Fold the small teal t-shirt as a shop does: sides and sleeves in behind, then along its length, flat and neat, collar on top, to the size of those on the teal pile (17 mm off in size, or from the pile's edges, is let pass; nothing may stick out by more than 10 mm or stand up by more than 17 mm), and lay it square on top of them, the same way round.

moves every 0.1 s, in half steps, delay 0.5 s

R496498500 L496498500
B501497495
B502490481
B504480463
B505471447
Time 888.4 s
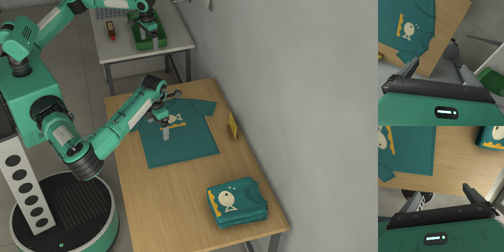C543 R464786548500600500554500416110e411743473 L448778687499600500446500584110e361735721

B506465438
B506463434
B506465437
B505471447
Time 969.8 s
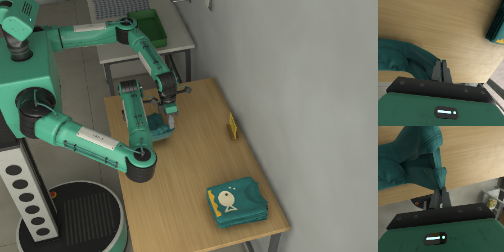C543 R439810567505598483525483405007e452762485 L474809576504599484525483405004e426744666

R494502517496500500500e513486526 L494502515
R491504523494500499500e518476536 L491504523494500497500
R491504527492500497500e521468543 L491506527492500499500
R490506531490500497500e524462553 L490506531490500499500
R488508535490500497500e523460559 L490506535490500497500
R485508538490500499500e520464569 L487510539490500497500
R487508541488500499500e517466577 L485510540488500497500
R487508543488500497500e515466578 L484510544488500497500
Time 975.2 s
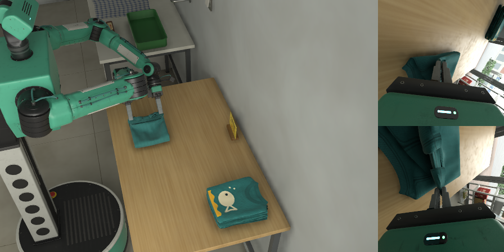C543 R424843624518572433518430431006e438758583 L459842633518572433518430431004e375777722

hold
hold
R498500502 L498500500
R498502504 L498502504
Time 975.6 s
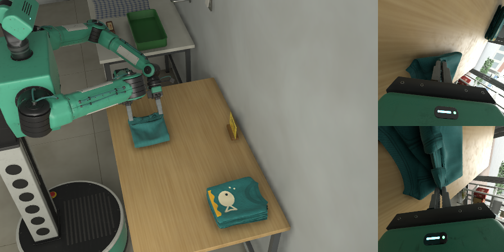C543 R424844625518571432518429432006e437759584 L459843634518571432518429432004e375778722

R495506507 L495504507
R495506509 L495506509
R495508509e489520507 L495506509
R497508510e489528505 L497506510
R497506508e492528499 L497506508
R497504506e492526501 L497504506
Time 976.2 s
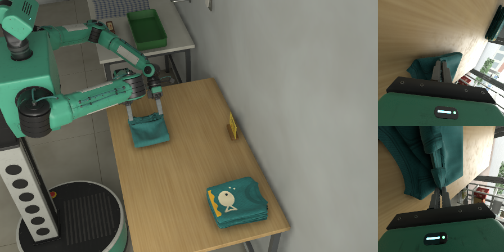C543 R423845625518571432518429432006e436760585 L458844635518571432518429432004e374779723

hold
L498498500
hold
hold
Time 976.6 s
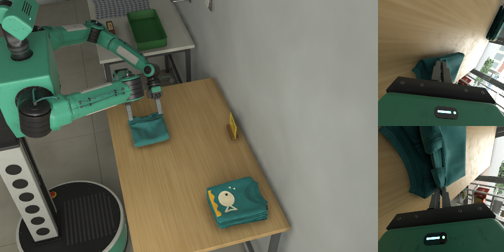C543 R423847628518571432518429432006e434764586 L458846637518571432518429432004e373779723

R498496498500500500510 L498496498500500500512
R498494498500500500514 L498494498500500500516
R498494500502500500500 L498494500502500500500
R498496502504500500500 L498496502504500500500
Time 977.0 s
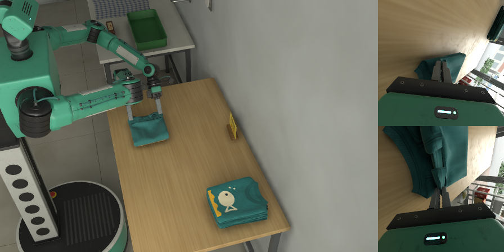C543 R423847629518571432518429432006e434766586 L457846638518571432518429432004e372779723

R495498509506500501500 L495498509506500501500
R494500517510500503500 L494498517510500501500
R491500523514500504500 L491498523514500504500
R491500523516500504500 L491500525518500504500
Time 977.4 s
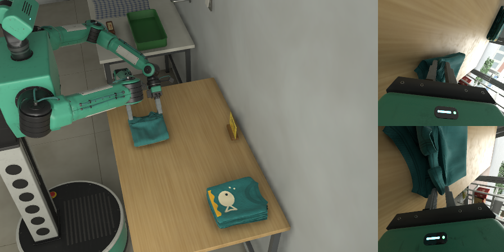C543 R422847629518571432518430431020e434766585 L457846638518571432518430431020e372779724

R491500525518500504500 L491502525518500504500e509474505
R493500525520500504500 L493500525518500504500
R493500525520500504500 L493500525519500506500
R493500525520500504500 L491500525519500506500
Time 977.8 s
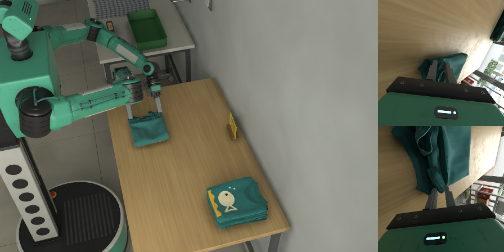C543 R421847633517576437519434427020e434765585 L456846641517576437519434427020e372776725

R491500525520500504500 L491498523520500504500
R491496525520500504500 L491494525520500504503
R491484523521500507500 L491484523524500505500
R494472519527500507508e525484477 L493472521527500507505
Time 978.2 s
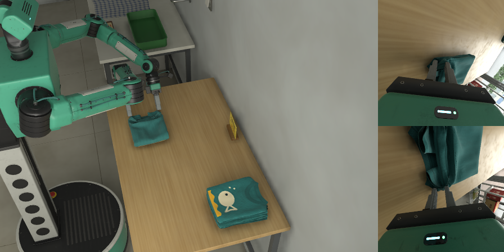C543 R420847638514584447521445419020e435765584 L455847647514584447521445419020e373771726

R494460513531500508500e535476464 L494460513529500510500
R497450506531500508508e540474453 L497450506531500508506
R499440496533500508500e546472439 L499442496533500508500
R501440490531500508500 L501440490531500508500
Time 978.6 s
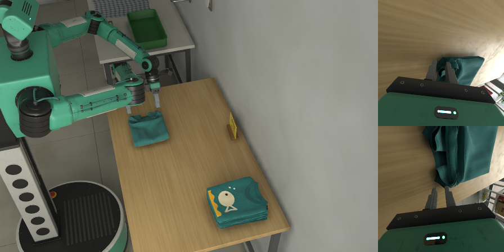C543 R418846644511591460523458412020e437764582 L453845653511591460523459412023e375767727

R501460492519500506500 L501458490519500506500
R499484496
hold
hold
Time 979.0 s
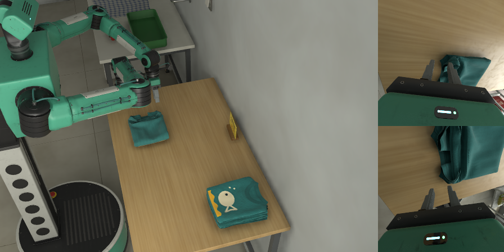C543 R418837646505598481525481405034e446759571 L453836655505598481525481405034e382759725

R503500488502502498497 L499498488500500502497
R509500479502500496495 L499498476501500504495e522496485
R514500471505500495500 L500500466503500506495
R516500470505500493495 L498500464503500506495
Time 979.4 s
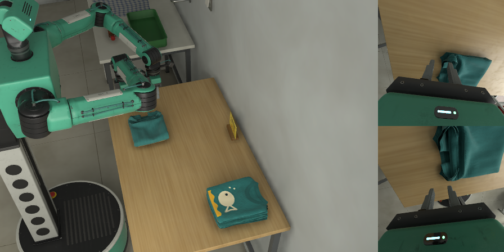C543 R418832645503599490526490404034e449757566 L453831654503599490526490404034e386755723

R518502466507500493500 L497500461501500508495
R521502464507500493495 L497502459501500510495
R521504464509500491500 L497504455503502512495
R521506464509500491495 L496506453504502513495
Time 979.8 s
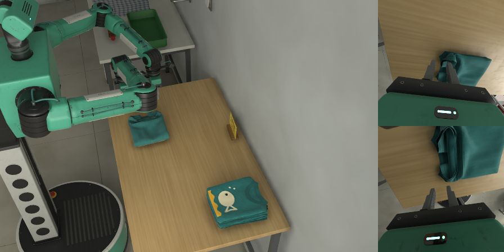C543 R420832642505600492525491404029e451756563 L453831651500600491526491404026e389755720

R523508464509500491500e513494461 L493508457504500513495
R522510466509498489496 L493510461503500512496
R522514472507498489500 L492512463503500512497
R519520474505500489497 L490518465501500512500
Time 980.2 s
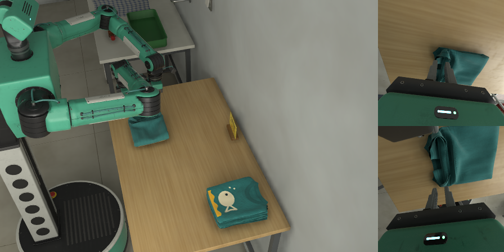C543 R424833635510599497525494403019e455755554 L453832642493599492526494404016e396756714

R521526478505500491500 L490526469499500510497
R517534480505500491497 L491534475499500510500
R514536486503500492500 L492536481499500508500
R507534493501500494500 L493536489e508520483
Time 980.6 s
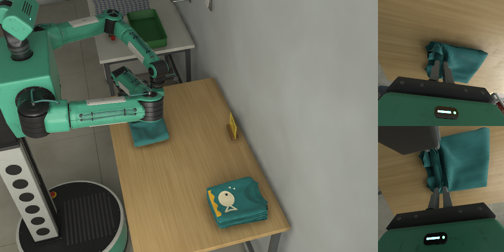C543 R429836629518598503526499403010e457755546 L452834634483598494526499403006e403758707

R502532500e495514507 L495532495500500502500e503514492
R500528502 L494528499e501512494
R500522500 L496522500
R498518500 L498518500
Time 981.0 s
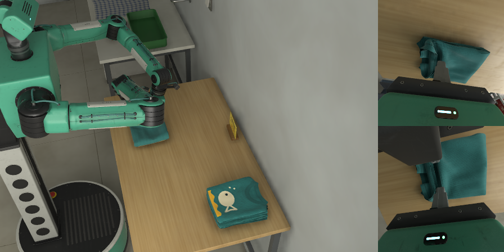C543 R433842625524597507526500403000e458758542 L450841629476597494526500403000e406763702

L500510500
R498502498
hold
hold
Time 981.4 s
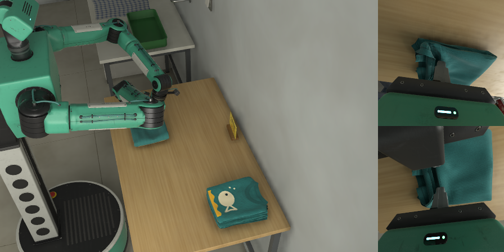C543 R434849625525597506526500403000e457761544 L449848629475597494526500403000e406766700

hold
hold
hold
hold
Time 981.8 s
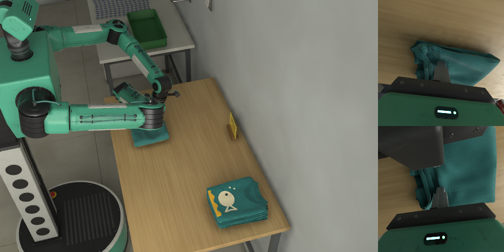C543 R433850625525597506526500403000e457762544 L450849629475597494526500403000e406767700

R498498504 L498498504
R495500509 L495500507
R494500513 L494500513
R494500515 L494502517
R494500517 L494502517
R492502517 L494500515
R492500517 L496500518
R492500515 L496500518
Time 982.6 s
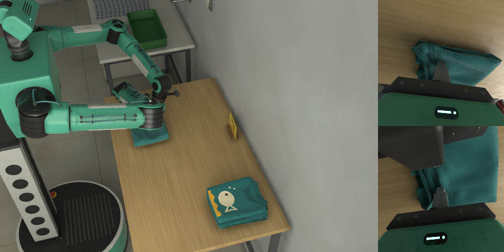C543 R433850627525597506526500403000e456762546 L449849630475597494526500403000e405767701

R495500509 L497500510
hold
R498498498
hold
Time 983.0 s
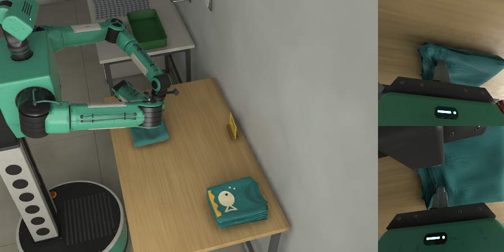C543 R432851631525597506526500403000e455764549 L448850634475597494526500403000e403766704

hold
hold
hold
hold
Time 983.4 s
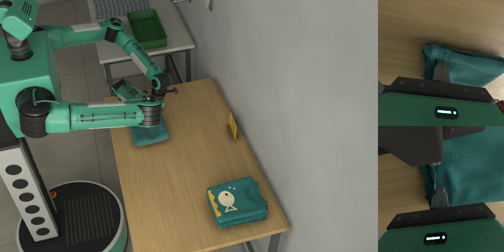C543 R431851632525597506526500403000e454764550 L448850636475597493526500403000e402766705

R497498506 L497498506
R494498513 L494498513
R492500517 L494500519
R492500517e494500519 L494500519
R492500515e494500517 L496500518
R492500515500500502500e494502515 L496500516500500498500
R490502515 L498500518500500496500
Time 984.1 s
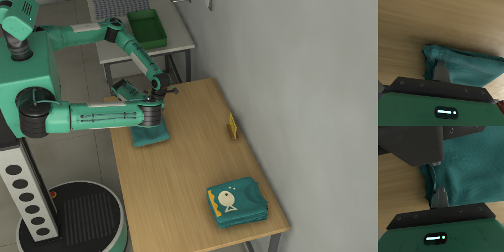C543 R431851633525597506526500403000e454764552 L448850637475597494526500403000e401766706

R490500515500500504500 L498500518
R488500515500500504500 L498500518500500496500
R490500515500500504500 L498500516
R488500513 L500500516502500496500
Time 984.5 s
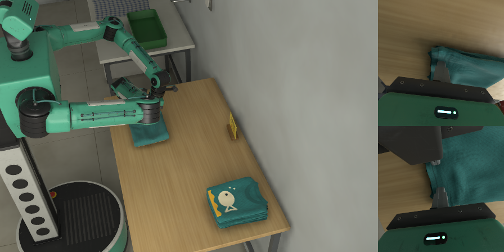C543 R429851637525597506526500403000e452765555 L447850641475597493526500403000e399766708

R491496511500500502500 L500496514
R491484509500500504500 L501484510502500496500
R487472504499500506500 L505472509501500494500e497480510
R484460498499500508500 L509460505501500490500
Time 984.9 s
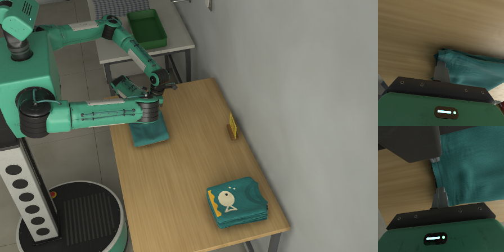C543 R428852641523597506526500403000e451766558 L447851645478597494526499403000e397766711

R485450490497500510500e509476493 L514450500503500490500
R488442480497500512500e514470482 L518442488503500488500
R489442472497500512500e515474476 L521442480503500488500
R495462479499500508500e510486481 L514460484503500492500
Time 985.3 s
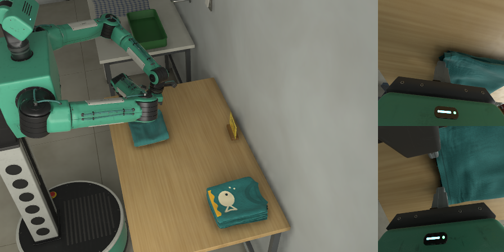C543 R426850643520598505525500403000e450765560 L447849648480598495526500403000e395763713

R495486489
R498498498 L498498498
hold
hold
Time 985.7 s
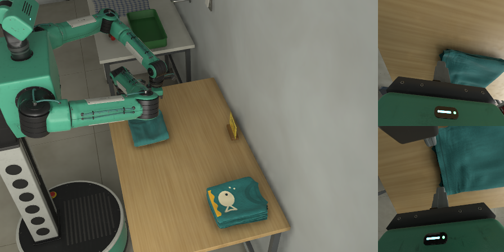C543 R423840641513599503525500403000e453760556 L451839648488599496526500403000e396757714

R499498496
R499498494 L499498496
hold
hold
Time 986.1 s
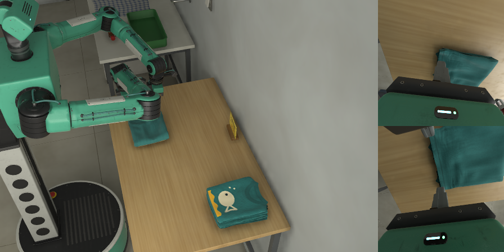C543 R423837639510599503525500403000e454759555 L452836646490599497526500403000e396756714

hold
B500497500
B502490500
B504479500
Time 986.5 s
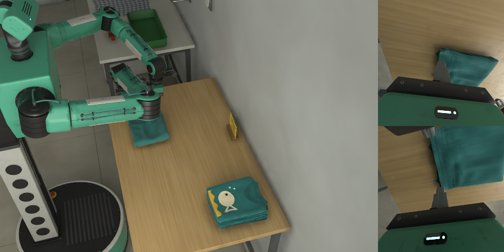C543 R423837639510599503525500403000e454759555 L452836646490599497526500403000e396756714

B506467500
B507456500
B508449500
B510442500
B511436500
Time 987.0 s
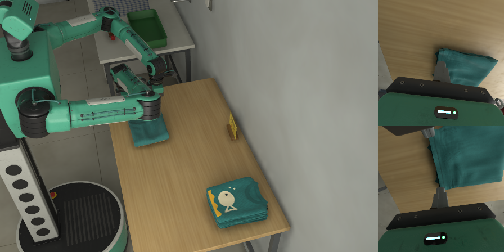C543 R423837637511599502526500403000e456759551 L453836644490599497526500403000e398756710

B511433500
B511432500
B512433500
B511437499
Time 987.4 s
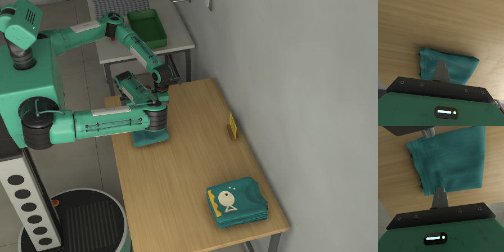C543 R432837619510599503525500403000e464759532 L461836626490599497526500403000e407756691

B510442499
B508448500
B507457500
B506467500
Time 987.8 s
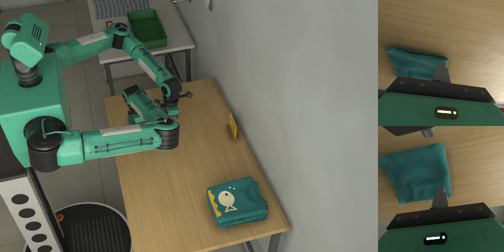C543 R444837593510599503526500403000e476759506 L473836600490599497526500403000e419756665

B504478500
B502490500
hold
hold
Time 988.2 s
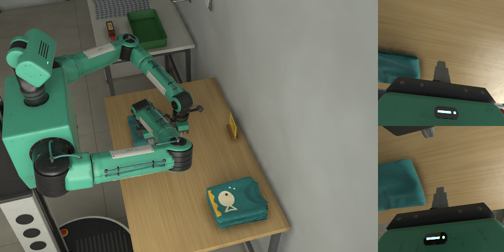C543 R454837571510599503525500403000e485759486 L483836578490599497526500403000e428756645

hold
hold
hold
R494500499506500503500 L496498502506500501506
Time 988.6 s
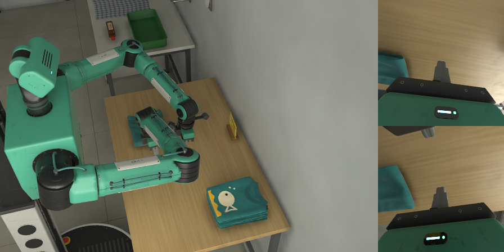C543 R457837564510599503525500403000e488759481 L487836571490599498526500403000e431756639

R487500506510500503508 L489500509510500501508
R483502510513500506500 L486502512516502502500
R480502512517498508510 L484502512518502500504
R478504511519498508500 L482504514522500501500
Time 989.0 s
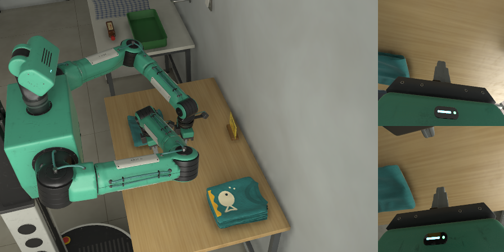C543 R457837565510599503525500403000e488759481 L486836572490599497526500403000e431756640

R476504513523498509505 L480506518524500503505
R474506517525500511500 L479506520528502503500
R472508519527500511506 L479506522530502504506
R471508521529498512500 L477506523532502502500
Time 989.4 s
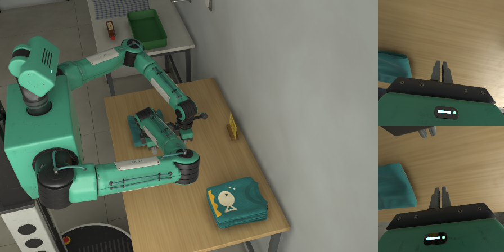C543 R455837567507599510525508404010e488762478 L485836574489599505525508404010e432755639

R471508521529498514506e496538465 L477508525532502504506
R473510521531498514500e494540465 L477508525534502504500
R473510521531498514504 L477508523534502504505
R475510521531498512500 L477510521534502504500
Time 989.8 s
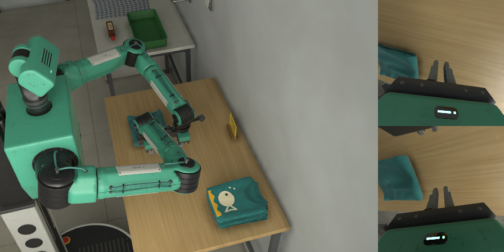C543 R450839570500597526525525407021e488769472 L481838578488596523524526406021e435754636

R475510521531498512503 L479510522532500504500e526504465
R477512519531500510500 L479510522530500506500
R481512520529500508503 L481510520527500507505
R484512518527500507500 L482512518525500507500
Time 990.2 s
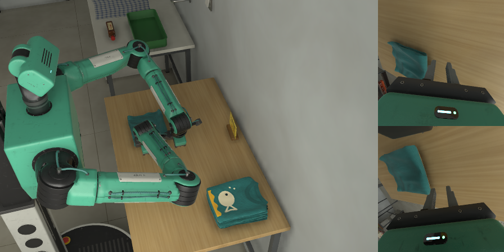C543 R444841575490589545523546414031e487778466 L476840584486588545522547415032e439754631

R486510516524500505500 L484510514523500507500
R488510515522502505500 L486510512522500505500
R488508513520502504503 L489508511520500504503
R491508509516500504500 L491506509516500504500
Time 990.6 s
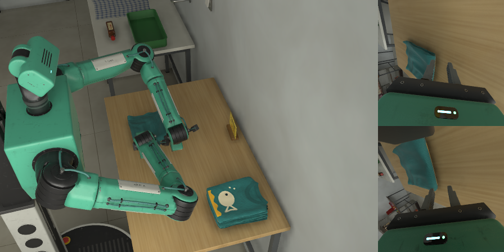C543 R439844579483576563519565427037e483789459 L472842589483575564519566427037e444755625

R493506507512500503500 L493504507512500503500
L495502505
R496500500502500500500
hold
